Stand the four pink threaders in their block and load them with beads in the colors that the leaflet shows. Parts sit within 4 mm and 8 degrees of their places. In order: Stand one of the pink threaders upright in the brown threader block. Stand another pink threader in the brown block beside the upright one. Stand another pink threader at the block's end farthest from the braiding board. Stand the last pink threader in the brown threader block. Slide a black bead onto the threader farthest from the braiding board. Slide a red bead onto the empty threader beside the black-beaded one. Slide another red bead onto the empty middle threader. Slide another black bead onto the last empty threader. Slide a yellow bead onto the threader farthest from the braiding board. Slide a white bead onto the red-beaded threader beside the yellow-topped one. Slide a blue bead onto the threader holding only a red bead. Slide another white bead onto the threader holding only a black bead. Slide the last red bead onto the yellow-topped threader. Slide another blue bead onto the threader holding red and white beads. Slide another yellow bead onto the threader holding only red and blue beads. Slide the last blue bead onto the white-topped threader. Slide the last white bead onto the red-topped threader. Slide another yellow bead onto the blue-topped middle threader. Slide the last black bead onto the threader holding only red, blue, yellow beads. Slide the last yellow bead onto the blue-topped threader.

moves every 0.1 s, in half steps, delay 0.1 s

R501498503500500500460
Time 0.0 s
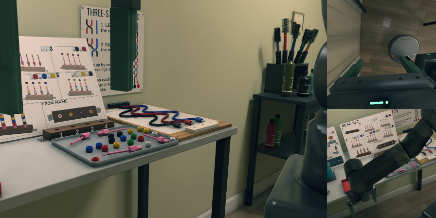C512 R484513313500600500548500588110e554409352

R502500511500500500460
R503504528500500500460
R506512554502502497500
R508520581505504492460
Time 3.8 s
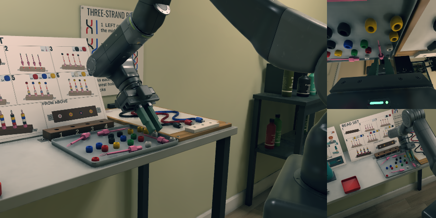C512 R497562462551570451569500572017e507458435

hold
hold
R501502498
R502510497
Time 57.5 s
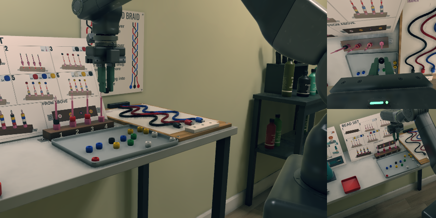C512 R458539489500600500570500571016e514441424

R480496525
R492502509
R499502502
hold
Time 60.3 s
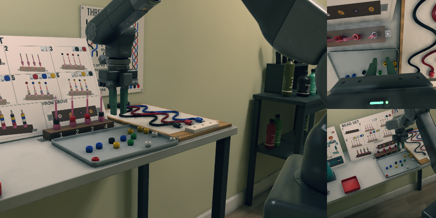C512 R470556483500600500570500571025e515441425

R540530478
R522524488
R510516495
R505508496
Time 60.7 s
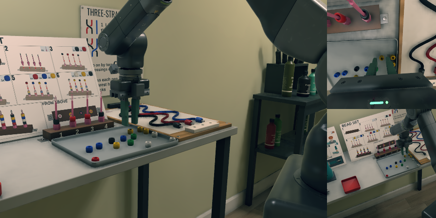C512 R478563479500600500570500571025e517439424

hold
hold
hold
R501508498
R501518498
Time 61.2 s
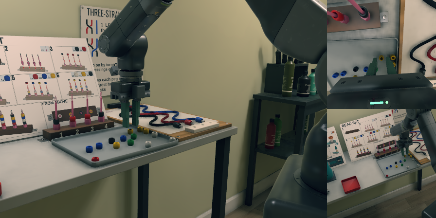C512 R478563478500600500570500571025e517439425

R501520498
R501516498500500500488
R501510498
R501504498
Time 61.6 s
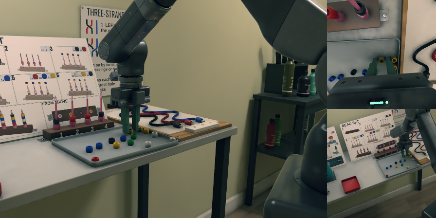C512 R478568478501600500570500571025e515442426

hold
R501500498
hold
R500498500500500500496
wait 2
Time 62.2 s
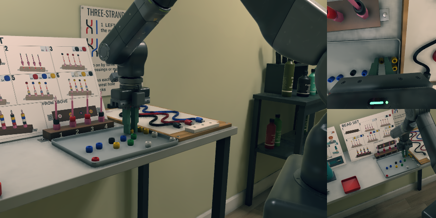C512 R478568479501600500570500571016e515442426

hold
R499482497
R492464495
R469448490
R445440486
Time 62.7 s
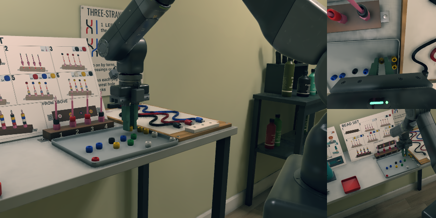C512 R477564478500600500570500571016e516440425

R428440483
R417444481
R412446478
R412450478
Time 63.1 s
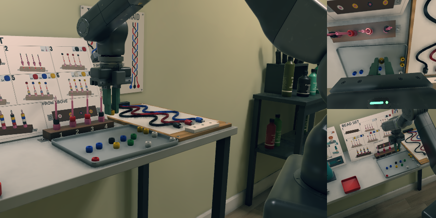C512 R462552475501600500570500571016e513439419

R410454478
R409458480
R411460479501500503500
R420466480
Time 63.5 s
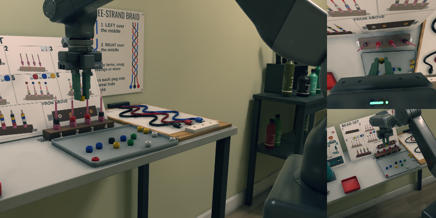C512 R442542471501600500570499571016e505444415

R440480483
R461494490
R482500495
R496502500
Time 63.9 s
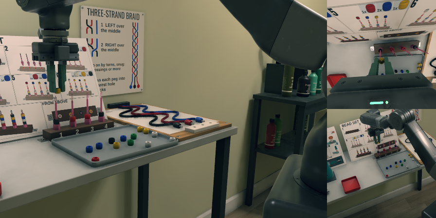C512 R428537467500600500570500571016e499451413

hold
hold
hold
R503508499
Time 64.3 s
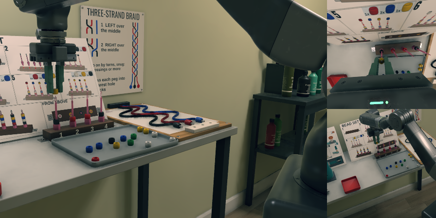C512 R427538467500600500570500571016e498451413

R504518498
R503528499
R501532498
R501544498
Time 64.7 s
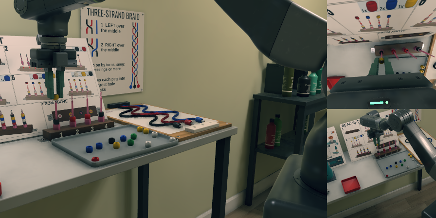C512 R427543467500600500570500571016e497452414

R501552498
R503548499
R503534499500500500510
R503520499500500500509
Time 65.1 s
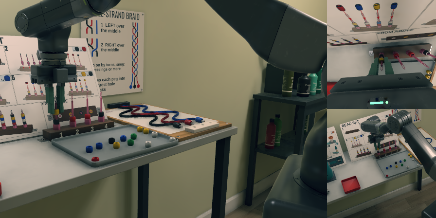C512 R427553467500600500570500571016e495456415

R501510498
hold
hold
hold
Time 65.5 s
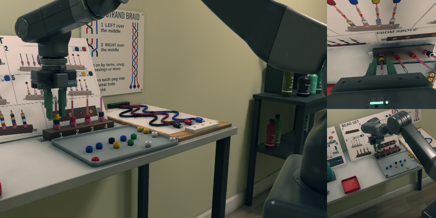C512 R427555467500600500570500571025e494458415

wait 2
R507482497
R514466492
R538456484
R563458476
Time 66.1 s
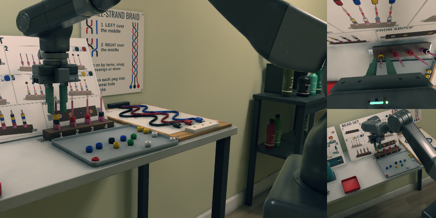C512 R429551466500600500570500571025e496455415

R584472473
R596492471
R603506473
R603514473
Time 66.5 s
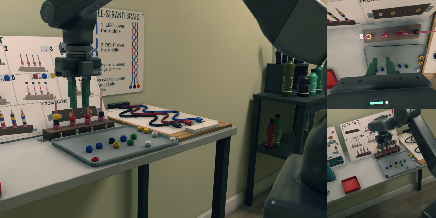C512 R448547460500600500570500571025e507439410

R603522473
R600526473
R599530475
R598534477
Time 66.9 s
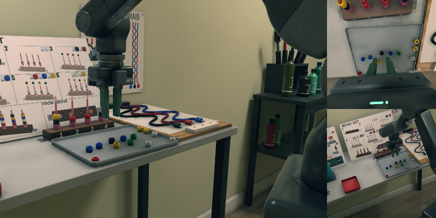C512 R470552455500600500570500571025e517430408

R592536478
R584536480
R563532483
R538524489
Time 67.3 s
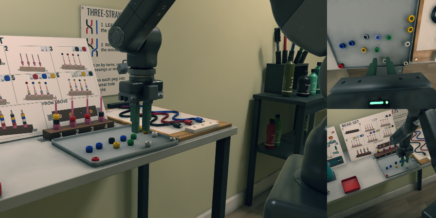C512 R489560450500600500570500571025e523426409

R518514495
R508506498
R503502499
hold
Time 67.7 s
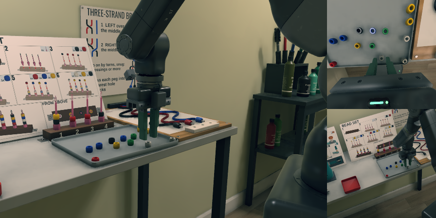C512 R492563449500600500570500571025e523426410

hold
hold
R501508498
R501520498
R501522498
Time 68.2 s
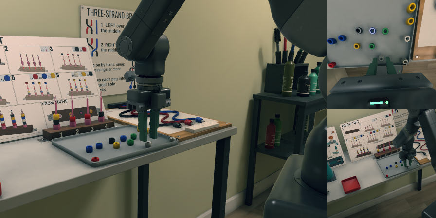C512 R492565449500600500570500571025e522427410

R501514498500500500488
R501508498
R500504500
R500502500
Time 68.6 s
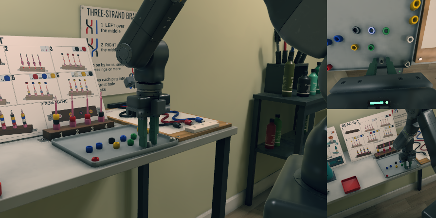C512 R492568449500600500570500571025e520429412

hold
hold
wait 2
R500484500
R493466503
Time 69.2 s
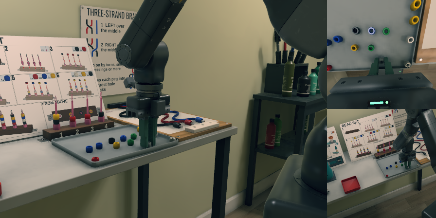C512 R492568449500600500570500571016e520429412

R474452512
R450448523
R432448533
R425450536
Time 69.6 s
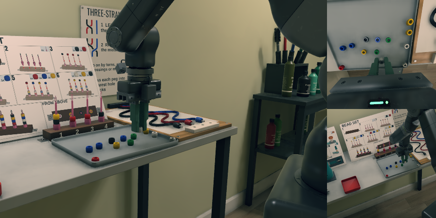C512 R484558453500600500570500571016e522427409

R420452537
R417456537
R416460539
R416460539
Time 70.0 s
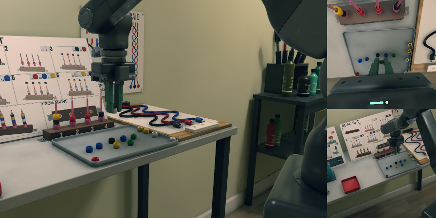C512 R466548462500600500570500571016e518430411

R416462539
R416466539
R419470539
R425474536
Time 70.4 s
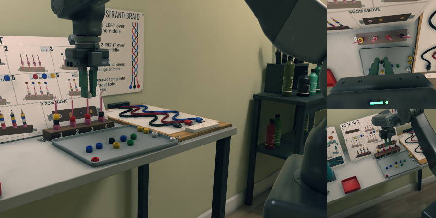C512 R447540471501600500570500571016e510439414

R443484526
R464496515
R484500506
R497502501
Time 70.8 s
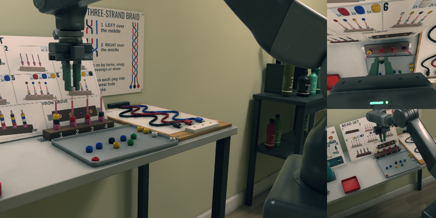C512 R436538476500600500570500571016e503448418

hold
hold
hold
R503508499
R503518499
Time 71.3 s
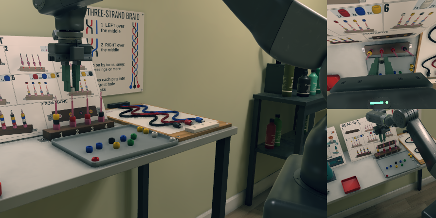C512 R436538476500600500570500571016e502449418

R503528499
R501534498
R501544498
R501552498
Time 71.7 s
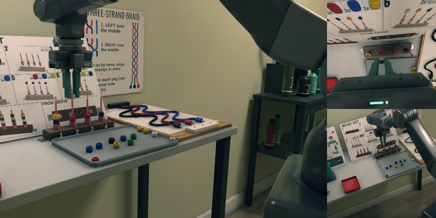C512 R436544476500600500570500571016e501451419

R501548498
R501536498500500500509
R503520499
R503508499
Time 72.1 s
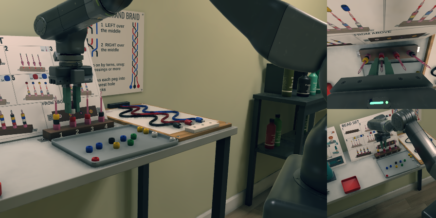C512 R436554476501600500570500571016e499455420

hold
hold
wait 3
R505482496
R511466490
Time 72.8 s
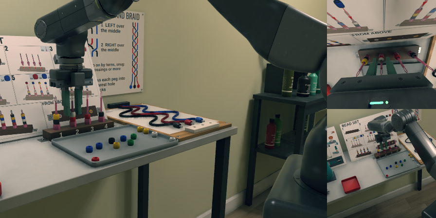C512 R436555476500600500570500571025e498456420

R531454482502502501500
R552458474502504501500
R575478467500506500500
R591506465498506499500
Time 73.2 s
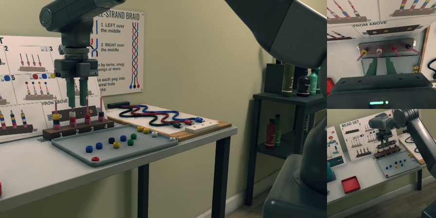C512 R443547472500600500571500570025e504446417

R595528466500506500500
R591540468500506500500
R583548470
R574550473500504500500
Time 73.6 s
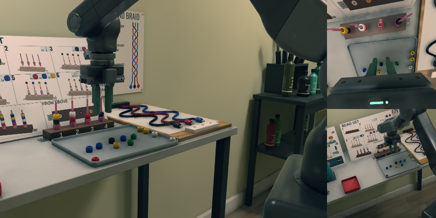C512 R462552465500600500574500567025e513435414

R555544480500504500500
R534530488
R516518494
R507508497
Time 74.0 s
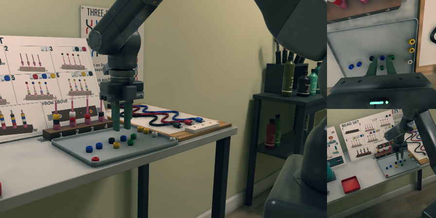C512 R474562461499600500576500565025e515434415

hold
hold
hold
R500510500
R500520500
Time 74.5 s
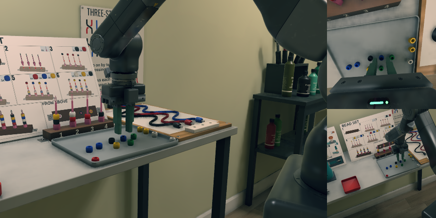C512 R475563461500600500576500565025e515434415

R501520498
R501514498500500500488
R501508498
R501506498
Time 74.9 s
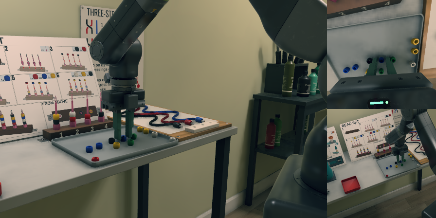C512 R475567461500600500576500565025e513437416

hold
hold
hold
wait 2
R500482500
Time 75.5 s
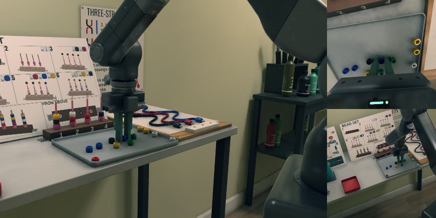C512 R475568461500600500576500565017e513437416

R495462504
R479444518
R461434532
R447432542
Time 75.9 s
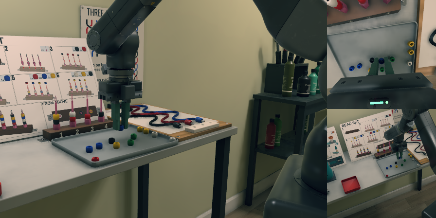C512 R471559464500600500576500565017e515435415

R441432548
R436438552
R434442553
R435448551
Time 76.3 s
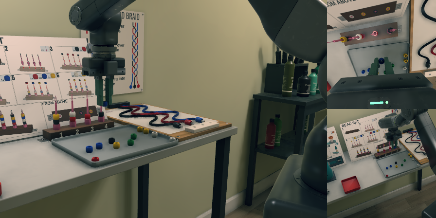C512 R458545475500600500576500565017e513437417

R440456547
R453474537
R471488524
R488498511
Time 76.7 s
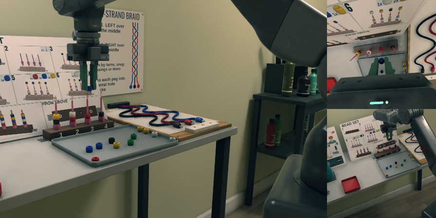C512 R446538484500600500576500565017e508446422

hold
R501502498
hold
hold
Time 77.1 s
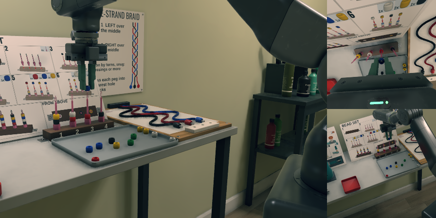C512 R445538485500600500576500565017e507448423

hold
R501508498
R501518498
R501528498
R501532498
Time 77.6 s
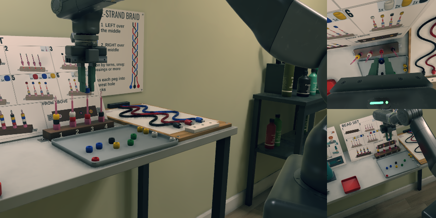C512 R445540485500600500576500565017e506448423

R501544498
R501552498
R501548498
R501534498500500500510
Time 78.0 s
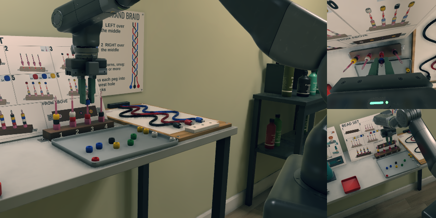C512 R445550485500600500576500565017e504452425

R502520497500500500509
R501508498
R501500498
hold
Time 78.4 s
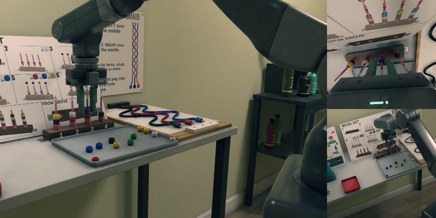C512 R445555485500600500576500565027e503455425

hold
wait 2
R503480499500498500500
R504460498500492500500
R513444494500476500500
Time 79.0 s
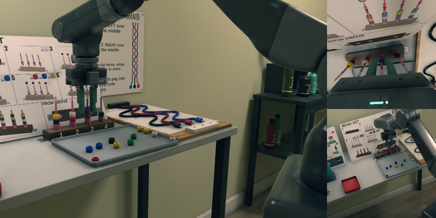C512 R445554485500600500575500566026e503454425

R525438490500460500500
R544444487500450500500
R561460482500446500500
R572484479500446500500
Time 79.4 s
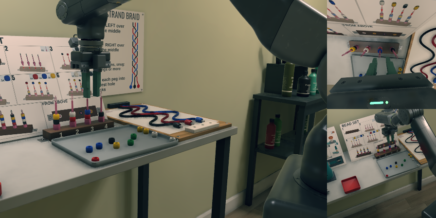C512 R450542483500600500555500583026e509445422

R578504478500446500500
R577518480500446500500
R574526480501446498500
R571534481501446498500
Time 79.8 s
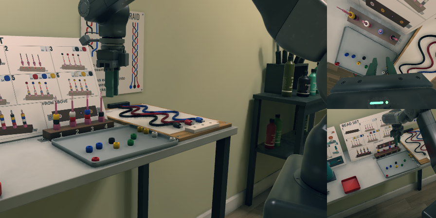C512 R466542479499600500517500599026e518434419

R569538480500446500500
R568542482500446500500
R567542483500446500500
R563546483500448500500
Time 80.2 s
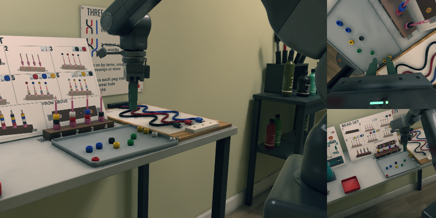C512 R481551475500600500476500597026e523431419

R557546484501452498500
R544540487501466498500
R530530490500482500500
R515518495500492500500
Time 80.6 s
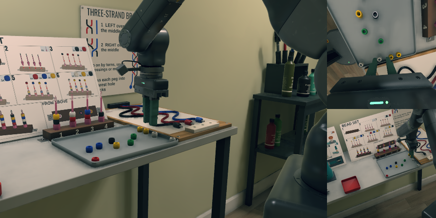C512 R493560472500600500445500583026e525431421

R506508499
hold
R501498498
hold
